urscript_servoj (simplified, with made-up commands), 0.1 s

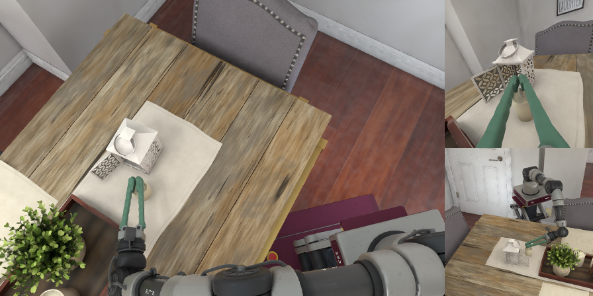R joints 3 74 -12 63 -73 76 -45, 641 -361 99, -16 -97 -16, -99 16 1, 0. Torso joints 127. Camera 457 -89 978, -7 -34 -94, -97 23 -1
servoj([0.0600, 1.2911, -0.2141, 1.1016, -1.2789, 1.3309, -0.7799])
rq_move(255)
set_torso([0.127])

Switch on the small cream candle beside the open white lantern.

servoj([0.0615, 1.2996, -0.2143, 1.0942, -1.2785, 1.3303, -0.7793])
